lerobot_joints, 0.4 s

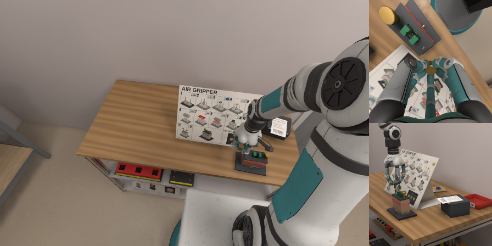R joints -1 14 135 0 31 -82, 423 4 151, 0 0 -100, 12 99 0, 21, tips 0 -18 147, 18 -6 147, 12 15 147, -10 15 147, -17 -5 147. Torso joints 782. Base. Camera 13 199 867, 56 9 -82, 16 -99 0
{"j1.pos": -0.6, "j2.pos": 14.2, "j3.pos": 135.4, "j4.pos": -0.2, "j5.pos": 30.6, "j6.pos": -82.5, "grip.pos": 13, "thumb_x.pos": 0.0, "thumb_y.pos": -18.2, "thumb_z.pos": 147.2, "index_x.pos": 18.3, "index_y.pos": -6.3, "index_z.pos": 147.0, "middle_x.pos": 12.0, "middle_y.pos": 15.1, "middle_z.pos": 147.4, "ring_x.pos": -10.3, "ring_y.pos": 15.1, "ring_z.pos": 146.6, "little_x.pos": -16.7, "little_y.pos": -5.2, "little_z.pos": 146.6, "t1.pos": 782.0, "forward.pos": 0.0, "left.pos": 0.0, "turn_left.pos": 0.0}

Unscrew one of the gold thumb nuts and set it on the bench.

{"j1.pos": -4.6, "j2.pos": 19.5, "j3.pos": 133.8, "j4.pos": -0.3, "j5.pos": 26.6, "j6.pos": -32.7, "grip.pos": 4, "thumb_x.pos": 0.0, "thumb_y.pos": -11.3, "thumb_z.pos": 144.0, "index_x.pos": 9.8, "index_y.pos": -5.3, "index_z.pos": 143.0, "middle_x.pos": 6.0, "middle_y.pos": 9.1, "middle_z.pos": 143.3, "ring_x.pos": -4.7, "ring_y.pos": 9.6, "ring_z.pos": 142.3, "little_x.pos": -11.5, "little_y.pos": -3.6, "little_z.pos": 143.6, "t1.pos": 782.0, "forward.pos": 0.0, "left.pos": 0.1, "turn_left.pos": 0.0}
